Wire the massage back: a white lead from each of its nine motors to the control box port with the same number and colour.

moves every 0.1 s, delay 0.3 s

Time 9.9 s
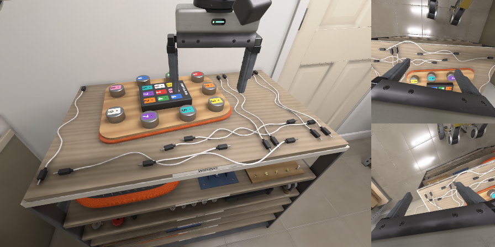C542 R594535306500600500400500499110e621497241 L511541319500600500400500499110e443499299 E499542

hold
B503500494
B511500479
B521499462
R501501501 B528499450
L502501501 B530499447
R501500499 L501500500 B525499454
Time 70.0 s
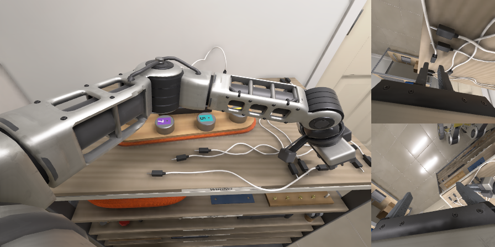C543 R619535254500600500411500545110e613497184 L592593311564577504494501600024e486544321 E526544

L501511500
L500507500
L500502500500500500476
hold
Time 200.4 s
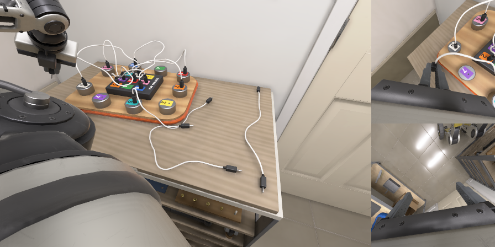C543 R619535206500600500435500576110e587497144 L409558371444569546582539541012e398504292 E549544

L539518506520493493500
L528513503515495494500
L519509504510497496500
L509505503
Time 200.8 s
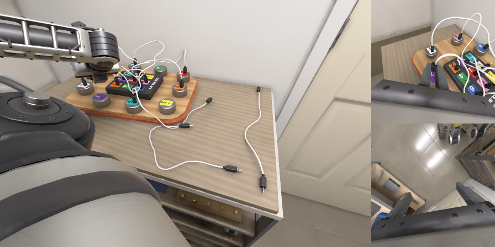C543 R619535206500600500435500576110e587497144 L429568379444556560578512562012e403514311 E549544

L502502501501499499500
L500500500
hold
hold
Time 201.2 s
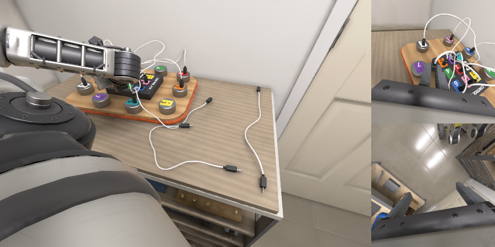C543 R619535206500600500435500576110e587497144 L436572380443551565575500566012e406517316 E549544

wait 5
L486503497497500498500
L474508494494500496500
L476511494495500496500
L485514496496500497500
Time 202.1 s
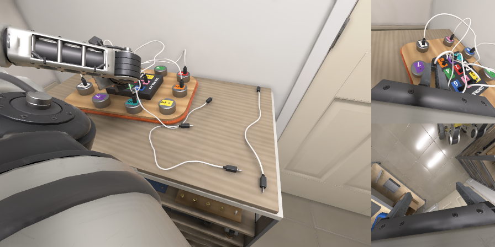C543 R619535206500600500435500576110e587497144 L436572380444552564575500566012e405516315 E549543

L493513499
L498510500
hold
hold
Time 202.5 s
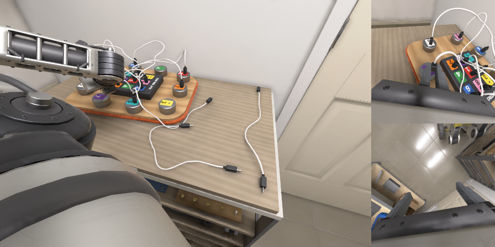C543 R619535206500600500435500576110e587497144 L426577378447559560575501566012e402512309 E549544

hold
hold
hold
hold
hold
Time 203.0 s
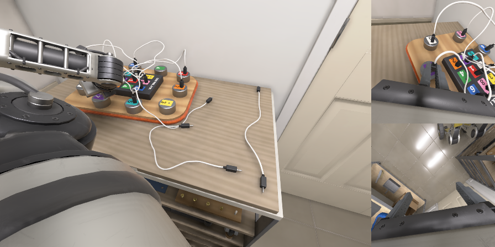C543 R619535206500600500435500576110e587497144 L426579378447559560575501566012e403513310 E549544

hold
L500501500
L501502500500501499500
L501504500
L500505500
L499505500e499505501
L499505501
L500505501
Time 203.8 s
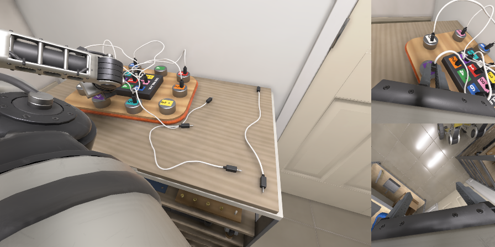C543 R619535206500600500435500576110e587497144 L427580378448560561576500565012e403513310 E549544

L500506500
L500505500499500499500
hold
hold
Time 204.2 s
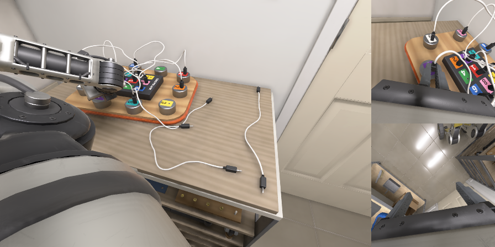C543 R619535206500600500435500576110e587497144 L426582379447559561576500565012e403515311 E549544

L500506500
L500510500498500498500
L500512501
L500513501
L500513501
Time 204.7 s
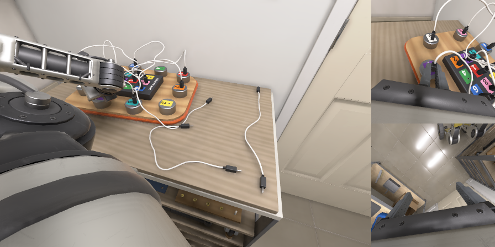C543 R619535206500600500435500576110e587497144 L426583379447559561576500566012e403515311 E549544

L499513501497501498500
hold
L499509502
hold
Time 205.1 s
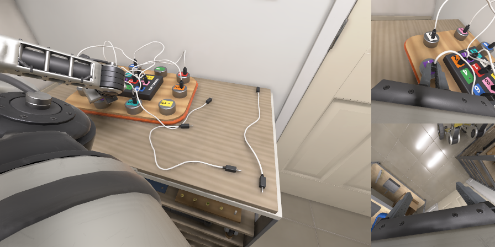C543 R619535206500600500435500576110e587497144 L426585379447559561575499566012e403515312 E549544

hold
L499510501
L499512501
hold
L499512502
hold
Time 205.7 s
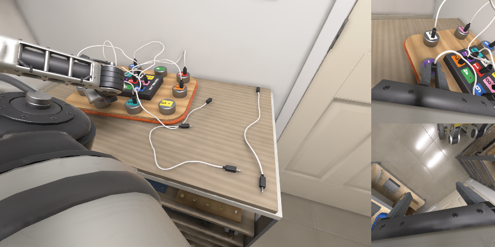C543 R619535206500600500435500576110e587497144 L426585379448560561576499565012e403515312 E549544

hold
L499508501498500499500
L500505501
L500502500499500500500
L501500500
L501499500500500500500
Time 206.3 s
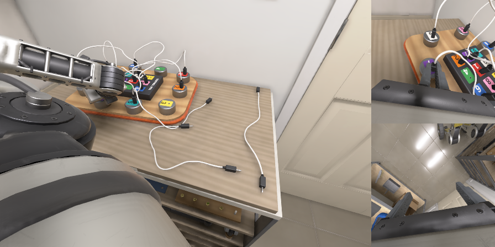C543 R619535206500600500435500576110e587497144 L426585379447559561575499566012e403515312 E549544

L501498499
hold
hold
L501498499501500500511
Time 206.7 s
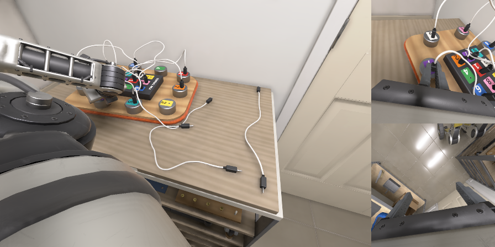C543 R619535206500600500435500576110e587497144 L426585379447559561575500566012e403515312 E549544

hold
hold
hold
L500499500499500499500
L504493495494500495500
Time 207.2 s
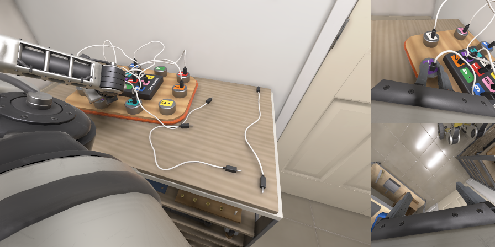C543 R619535206500600500435500576110e587497144 L426584379447559561575499566023e403515312 E549544

L509485490488500490500
L512475487486499486500
L513466487487498484500e490499478
L511454492494493483500e491503481
L509446498502486482500e494505489
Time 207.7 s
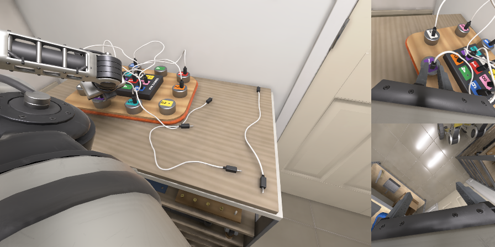C543 R619535206500600500435500576110e587497144 L429579376454571553575500566023e400512306 E549544

L512443501505482481500e498507500
L518446503506480480506
L533460505505479479500
L548476508504478479500e519507540
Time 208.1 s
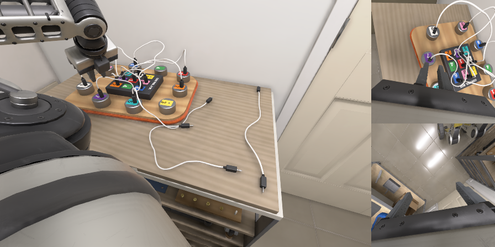C543 R619535206500600500435500576110e587497144 L434558373468584544563484576023e398514301 E549544

L558491510503479480500e525508545
L561501510503480482500
L561506510502480483500
L560510510501480482500
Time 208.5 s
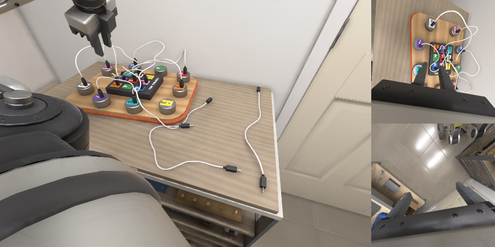C543 R619535206500600500435500576110e587497144 L450542375482589542529464589029e405517316 E549544

L558515510500480482500
L557520509500481483500
L555526508500481483500e532520520
L552531508499481483500e527517514
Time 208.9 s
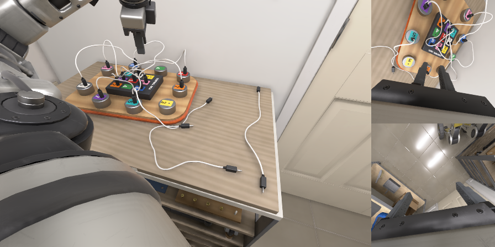C543 R619535206500600500435500576110e587497144 L476546379494592540491460591029e422529334 E549544

L547534508498481483500
L543538507497481483500
L537541506497482484500
L532543505497483485500
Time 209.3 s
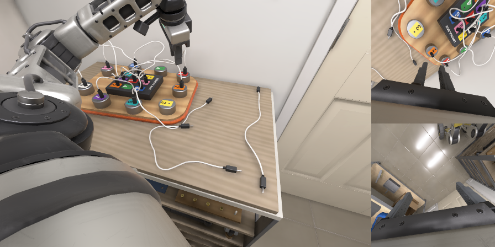C543 R619535206500600500435500576110e587497144 L500558382506592538456468584029e436538341 E549543

L528543504496484486500
L525540504496485487500
L520532503497488489500
L514522502497492492500
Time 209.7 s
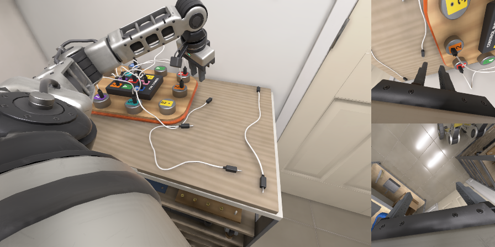C543 R619535206500600500435500576110e587497144 L516575384517592536430486570029e441547342 E549544

L507511501499496496500
hold
L500500500500500500500
hold
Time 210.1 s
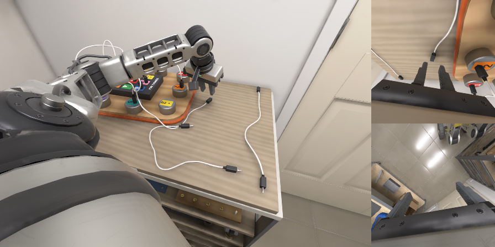C543 R619535206500600500435500576110e587497144 L523588385524591534418500558029e444552341 E549544

hold
hold
L501504502506501495495
L502509504513503491500
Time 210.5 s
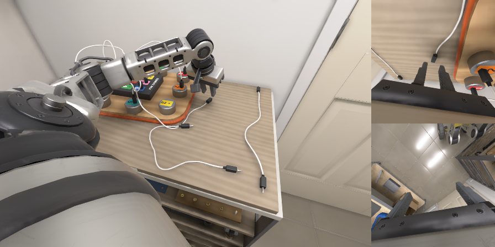C543 R619535206500600500435500576110e587497144 L524588386524591535418500558029e444552341 E549544

L502511505516504489500
L502511505516504488500
L502512503512503490500
L502512502508502493500
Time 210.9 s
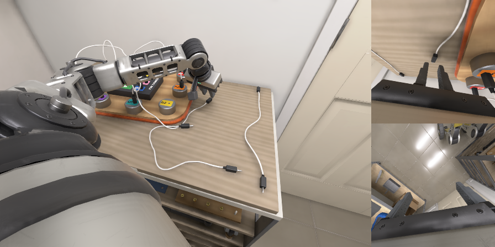C543 R619535206500600500435500576110e587497144 L524591387535581547420500560024e436551339 E549544

L501512501505502497500
L500512500
L500507500500500500500
L500502500500500500476
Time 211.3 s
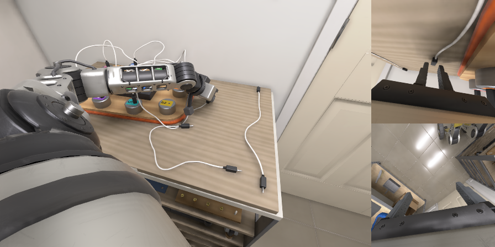C543 R619535206500600500435500576110e587497144 L525597388546569556423500564024e431551336 E549544

hold
hold
L500500500
L500498500
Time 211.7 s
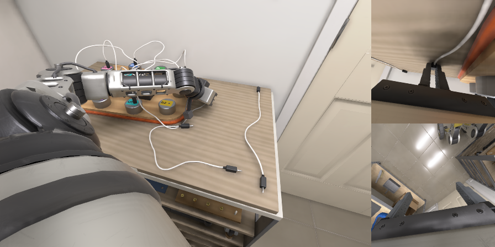C543 R619535206500600500435500576110e587497144 L525598388546569556423500564012e431551336 E549544

L502487498
L505474492499501500500
L512470477499504501500
L520472463498508502500
L525474455498510503500
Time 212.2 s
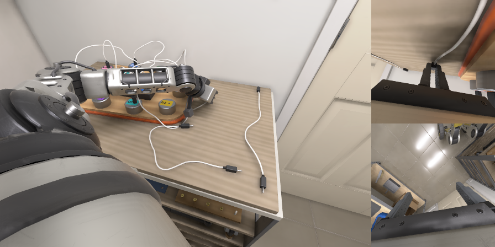C543 R619535206500600500435500576110e587497144 L526591385546570555424500565012e431550337 E549544

L525474452498510503500
L522473454498510502500
L518471458499510501500
L513470464499509501500
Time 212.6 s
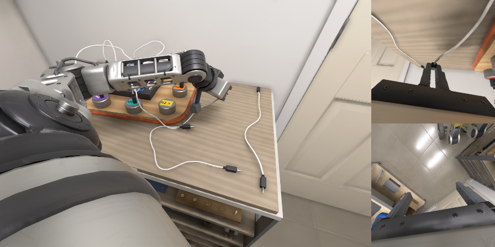C543 R619535206500600500435500576110e587497144 L535581368550573547432499574012e436551339 E549544

L508470469499508501500
L505468471499507501500
L503467473499507501500
L502467474499508501500
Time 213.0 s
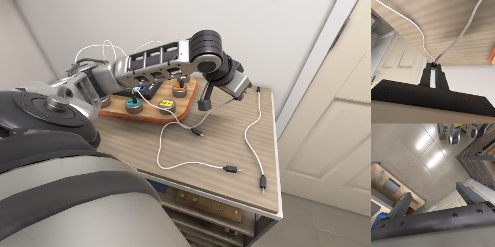C543 R619535206500600500435500576110e587497144 L541566350555574538444499583012e444552341 E549544

L501468475499508500500
L501473479499506500500
L501480484499504500500
L501489492
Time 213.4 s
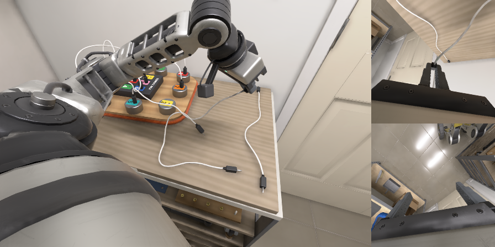C543 R619535206500600500435500576110e587497144 L541553340558575532453499588012e451549344 E549544

L501496498500501500500
L500500500
hold
hold
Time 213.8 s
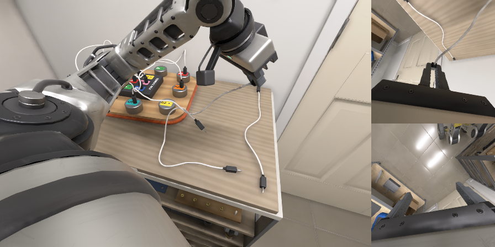C543 R619535206500600500435500576110e587497144 L542548336559575529456500590012e456547345 E549544

hold
hold
hold
hold
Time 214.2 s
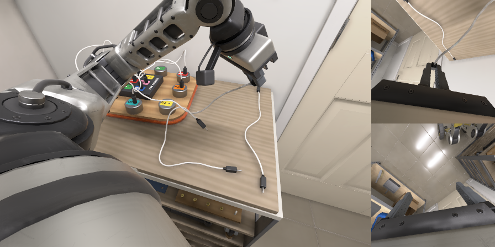C543 R619535206500600500435500576110e587497144 L542548336559575529456500590012e455547345 E549544

hold
hold
hold
hold
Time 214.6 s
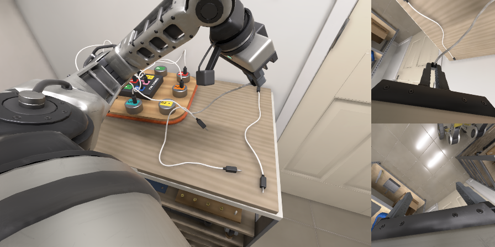C543 R619535206500600500435500576110e587497144 L542548336559575529456500590012e455547345 E549544

hold
hold
hold
hold
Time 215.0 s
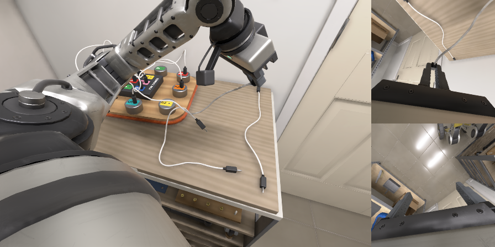C543 R619535206500600500435500576110e587497144 L542548336559575529456500590012e455547345 E549544

hold
hold
L501513501500501499500
L502528501
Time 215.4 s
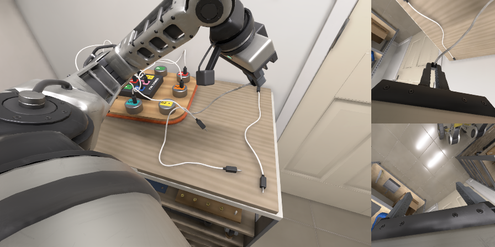C543 R619535206500600500435500576110e587497144 L542548336559575529456500590012e455547345 E549544

L501537501501502498500
L501540501501503498500
L502542501501503498500
L502542501501503498500
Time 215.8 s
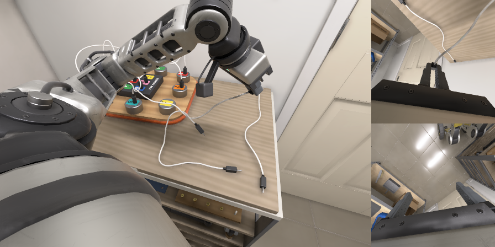C543 R619535206500600500435500576110e587497144 L542558336561574528458500591012e449551343 E549544

L500541503501503498500
L498539507501503498500
L496533512500503498500
L494527516500502499500
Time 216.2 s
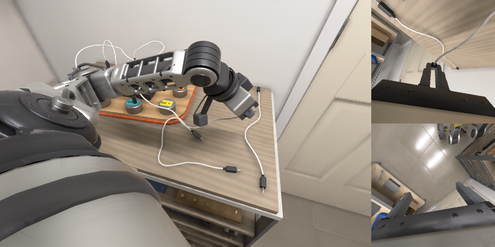C543 R619535206500600500435500576110e587497144 L543576337564572526462500593012e440555339 E549544

L492522520501502499500
L491520520501502499500
L493518515
L496517509500501499500
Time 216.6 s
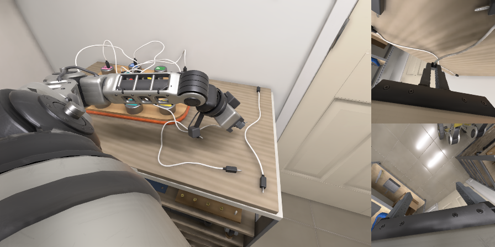C543 R619535206500600500435500576110e587497144 L541589344567570524466500594012e432553336 E549544

L498515504
L499513501
L500507500
hold
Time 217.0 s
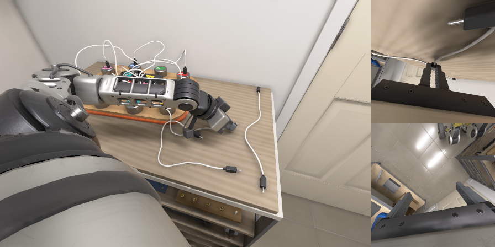C543 R619535206500600500435500576110e587497144 L538596348568569523467500595012e429552335 E549544

hold
L500500500500500500511
hold
hold
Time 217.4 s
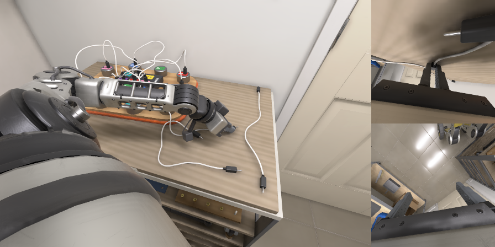C543 R619535206500600500435500576110e587497144 L538598348568569523467500595012e429553335 E549544

hold
L500498500
L499486500
L497473500500501502500
L487465499501507507500
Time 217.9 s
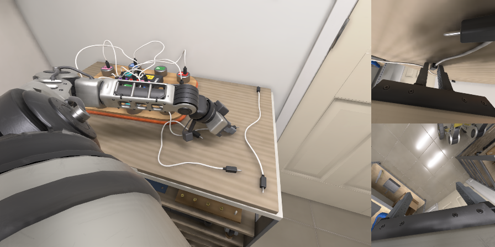C543 R619535206500600500435500576110e587497144 L539598348568569523467500595023e429552335 E549544

L474463498501514512509
L460471497500521516500
L452484495499525518500
L453502490498524515500
